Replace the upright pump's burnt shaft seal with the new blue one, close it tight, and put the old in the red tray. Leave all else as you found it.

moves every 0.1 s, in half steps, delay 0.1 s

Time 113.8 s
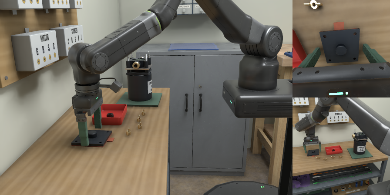C518 R457591445500600500485500401110e530482474

R502508501
hold
R501500503500502500460
R502500501500502500460
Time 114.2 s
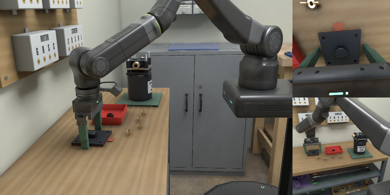C518 R457593445500600500484500401110e530483474

R502500501500500500460
R503500504500500500460
R503500504500500500490
R503500504500500500490
R503500504500500500490
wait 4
R503492504
R503480504
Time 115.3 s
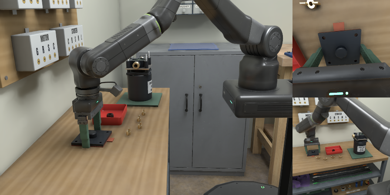C518 R458593445500600500484500401094e530483474

R503464504
R505452509
R508436520
R512424530
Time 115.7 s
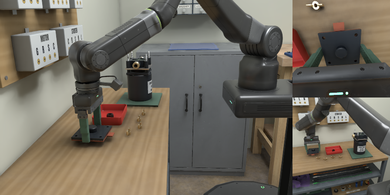C518 R458586447500600500484500401094e532477477

R517414544
R523414558
R527416569
R529422574
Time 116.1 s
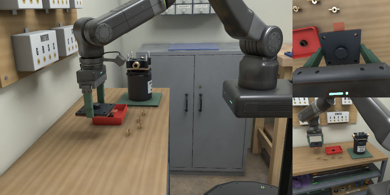C518 R462569457500600500484500401094e539462486

R531430577
R532434580
R532436585
R533440587
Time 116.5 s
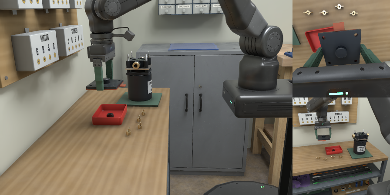C518 R469553476500600500484500401094e548450497

R533444587
R535446588
R536450591
R535452593
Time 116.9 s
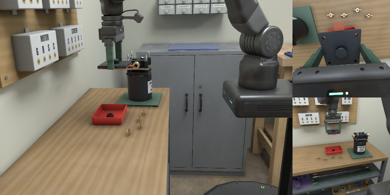C518 R475543492500600500484500401094e557440508

R535456593
R537460594
R538466596
R538472596
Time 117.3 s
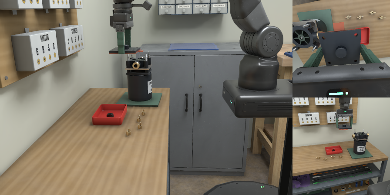C518 R482535512500600500484500401094e566434518

R537484594
R533496587
R526512570
R519526552
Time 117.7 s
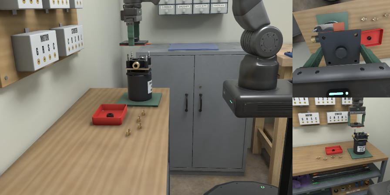C518 R490533532500600500484500401094e571432524

R513528528
R508522515
R505510504
hold
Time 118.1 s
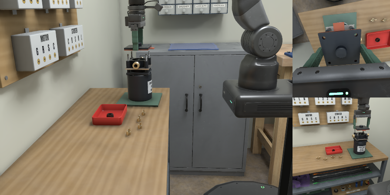C518 R492540537500600500484500401094e570432526

hold
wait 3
R501498498
hold
hold
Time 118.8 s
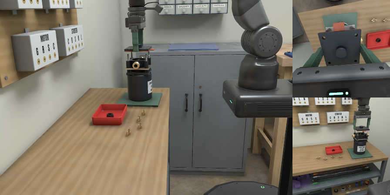C518 R492540537500600500484500401094e569433525

hold
R503500499
R502506501
R502508501
R504508502
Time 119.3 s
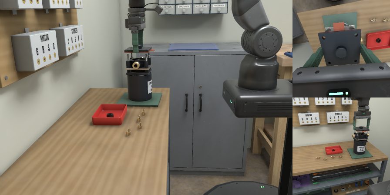C518 R491542537500600500484500401094e568433525

R504508500
R503506499
R503502499
hold
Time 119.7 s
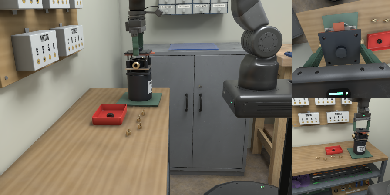C518 R492544537500600500484500401094e568433525

R502496501
hold
hold
R503502499
R503510499
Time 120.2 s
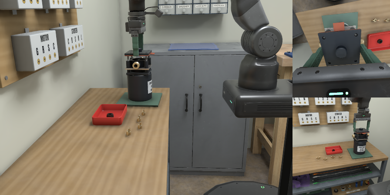C518 R492544537500600500484500401094e567433525

R502514501
R502514501
R503512499
R503508499
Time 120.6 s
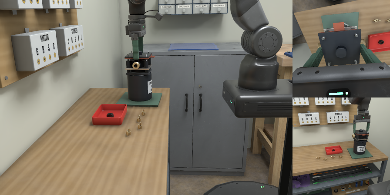C518 R492548537500600500484500401094e565434525

hold
R502498501
hold
hold
R503500499500500500513
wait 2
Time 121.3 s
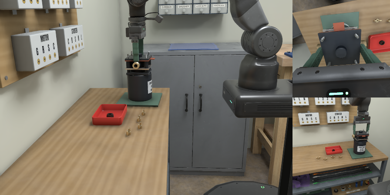C518 R492549537500600500484500401094e565435525

hold
hold
R502498501
R502490501
R502478501
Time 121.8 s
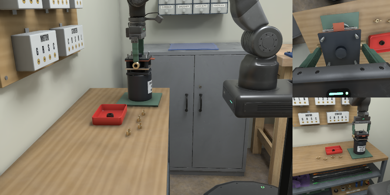C518 R492549537500600500484500401107e565434525

R502468501
R503462499
R503462495500500500460
R503464486500500500460
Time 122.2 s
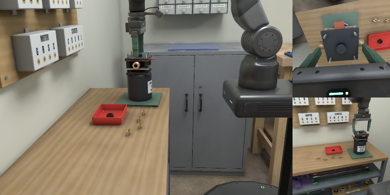C518 R492542537500600500484500401107e569433525

R505464467500500500460
R507464441500500500460
R509468418500500500469
R510478402
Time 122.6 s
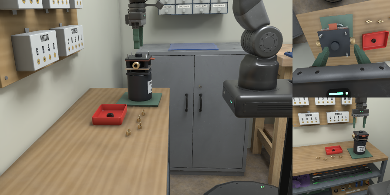C518 R493534525500600500484500401044e574431522

R512498397
R511520399
R510540411
R507560430
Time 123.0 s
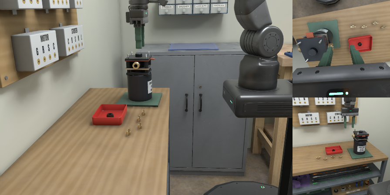C518 R495536506500600501484501401044e573432515

R505578449
R504594464
R504602478
R503606488
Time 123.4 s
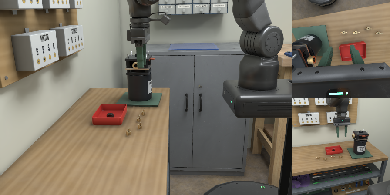C518 R495554495500600501484501401044e563437507

R503600495
R502590496
R503572499
R502550501
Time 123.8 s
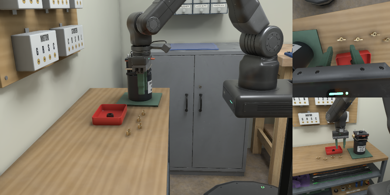C518 R495575494501600500484500401044e552445502

R502526501
R502508501
hold
hold
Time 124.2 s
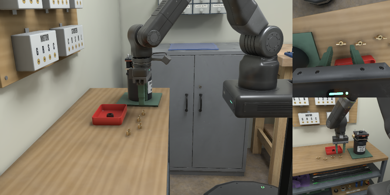C518 R495581494500600500484500401044e550447501

hold
hold
hold
R503498504
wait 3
R502508501
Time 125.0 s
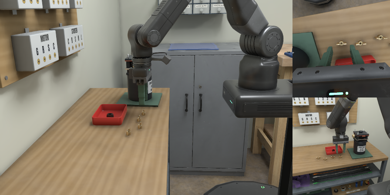C518 R496581494500600500484500401044e550447501

R500520500500502500500
R500534500500504500500
R500542500499504502500
R502538501
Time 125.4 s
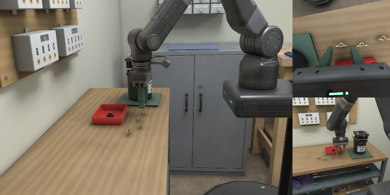C518 R495586494500600500482500402044e545451499

R504528502500502500500
R504514502
R502504501
hold
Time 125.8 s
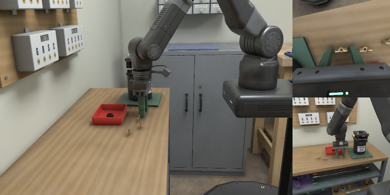C518 R495592494500600500481500402044e543453498

R502498501500500500460
R502498501500500500460
R502498501500500500460
hold
R502500501500500500462
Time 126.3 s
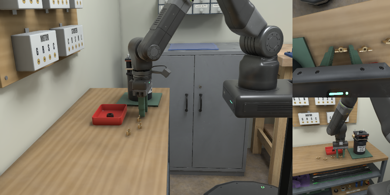C518 R495592494500600500481500402031e543453497

hold
hold
R501498503
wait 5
R502490501
R502480501499498502500
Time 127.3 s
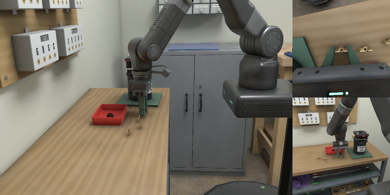C518 R495591494500600500481500402031e543453498

R502468501499494502500
R504460502500488500500
R503446504500480500500
R502428505500476500500
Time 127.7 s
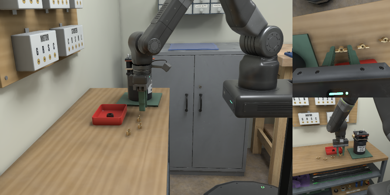C518 R495583494500600500490500401031e549448500

R502410510500470500500
R503398512501464498500
R504392520501462498500
R505392527500462500500
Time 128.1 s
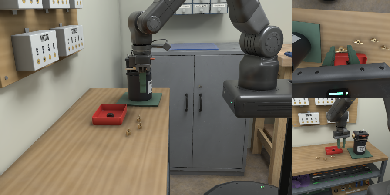C518 R496565496500600500512500401031e561438507

R507396537500462500500
R508400548500460500500
R511414565500460500500
R513430582501462498500
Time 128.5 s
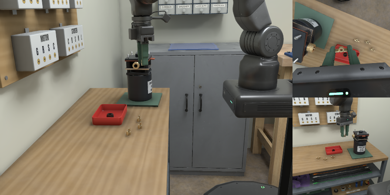C518 R497543505500600499540500408031e574431516

R514450596501462498500
R515466603500462500500
R516486604502462501500
R514502598502464501500
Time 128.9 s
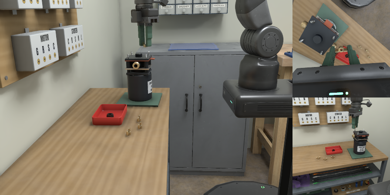C518 R500533525500600499564499423031e581429524

R513516584502470501500
R510522567503478499500
R507524546503486499500
R504522529500492500500
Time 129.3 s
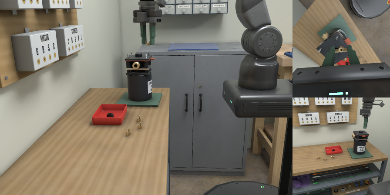C518 R502536542500600500578500438031e579429528

R503514512
hold
hold
hold
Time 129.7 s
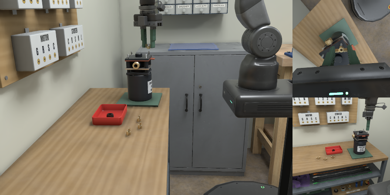C518 R502539545500600500580500440031e578430528

hold
hold
hold
R503500499
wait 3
R501506498
R501512498
R502516501
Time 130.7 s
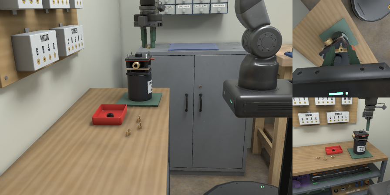C518 R502540544500600500580499440031e577430528

R502518501
R502520501
R501520498500506500500
R501510498500544500500
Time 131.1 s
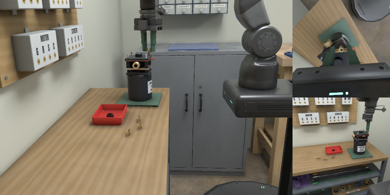C518 R502544545500600500579499438031e574431528

R503502499500584500500
R501500498500602500500
R501500498500598500500
R501500498500562500500
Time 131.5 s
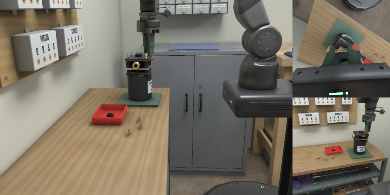C518 R502545545500600500532500405031e574431528

hold
hold
hold
R501500498500500500513
hold
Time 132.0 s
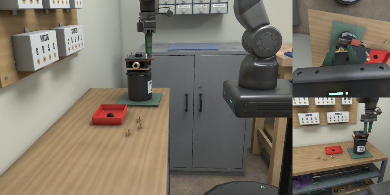C518 R502545545500600500514500401031e574431528

hold
hold
R503492499
R503478499
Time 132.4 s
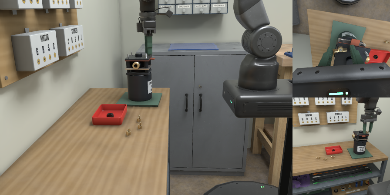C518 R502545544500600500514500401044e574431528

R503468499
R502466496
R499464484500502500500
R496458467500504500500
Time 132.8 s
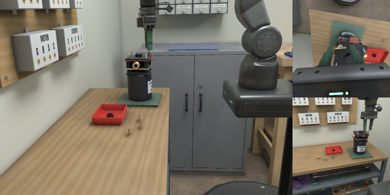C518 R502537543500600500513500401044e578429527

R495462442500506500500
R491476418500508500500
R490496402500508500500
R489514395500510500500
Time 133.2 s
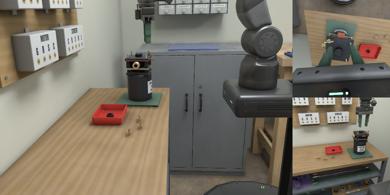C518 R500532530500600500508500400044e581429523

R487526394500510500500
R489534395497508501500
R490540397497508501500
R490546402498510499500
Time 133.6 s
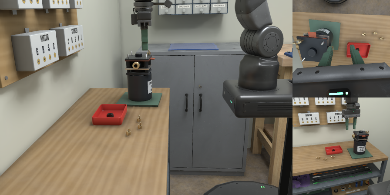C518 R498538507500600500502500400044e575431515

R489552404500510500500
R490558406499508502500
R490562411497508501500
R490568415497510501500
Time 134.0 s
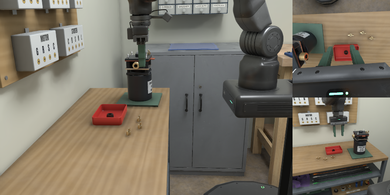C518 R495552483500600501494501400044e566437504

R491574422497510501500
R492582429499508502500
R495584442500508500500
R496582458498508499500
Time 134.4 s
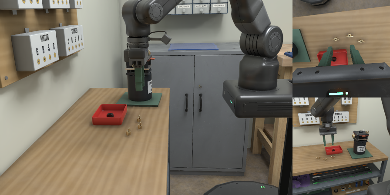C518 R493567469500600501488501401044e556446491

R499568475497506501500
R501548489
R502528496
hold
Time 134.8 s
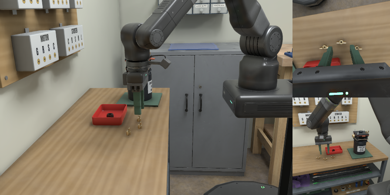C518 R493580464500600500485500401044e551453486

hold
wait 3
R501498503
hold
hold
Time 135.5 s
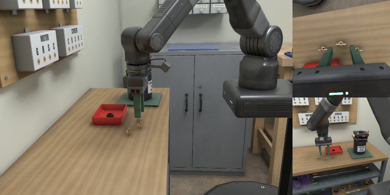C518 R493581464500600500485500401044e550453486

hold
R503502504500504500500
R503508504500506500500
R501518503500508500500
R501524503500510500500
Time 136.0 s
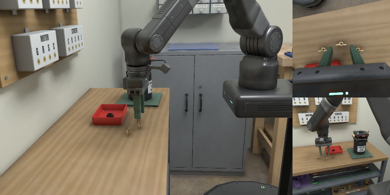C518 R493583464500600500481500402044e549454485

R502530501500508500500
R504532502500504500500
R504530502
R501522503
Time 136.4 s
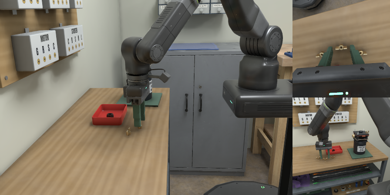C518 R493590464501600500477500403044e546458483

R501512503
hold
hold
R502498501499500502460
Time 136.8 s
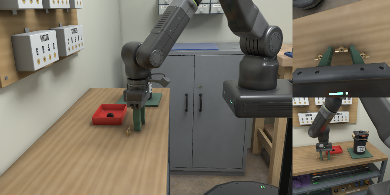C518 R493592464500600500477500403044e545459482

R502498501499500502460
R502498501500500500460
hold
R502498501500500500469
